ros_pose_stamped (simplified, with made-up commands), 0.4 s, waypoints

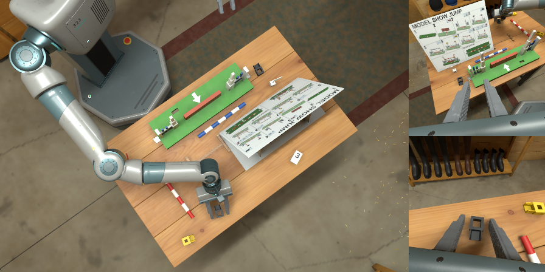R 872 -354 840, 48 -43 -77, -67 -74 0, 54. L 507 261 1152, 49 -41 -77, -64 -77 0, 31. Base. Camera 760 -302 2292, -7 12 -99, 85 53 1
right_pose: {position: {x: 0.8721, y: -0.3539, z: 0.8403}, orientation: {x: 0.878, y: -0.336, z: 0.319, w: 0.124}}
right_gripper: {position: 0.0542}
left_pose: {position: {x: 0.5074, y: 0.2611, z: 1.1524}, orientation: {x: 0.884, y: -0.319, z: 0.320, w: 0.118}}
left_gripper: {position: 0.0312}
base: {forward: 0.0000, left: 0.0000, turn_left: 0.000}

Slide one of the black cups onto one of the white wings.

right_pose: {position: {x: 0.8719, y: -0.3541, z: 0.8396}, orientation: {x: 0.878, y: -0.335, z: 0.320, w: 0.123}}
right_gripper: {position: 0.0142}
left_pose: {position: {x: 0.5073, y: 0.2610, z: 1.1524}, orientation: {x: 0.884, y: -0.319, z: 0.320, w: 0.118}}
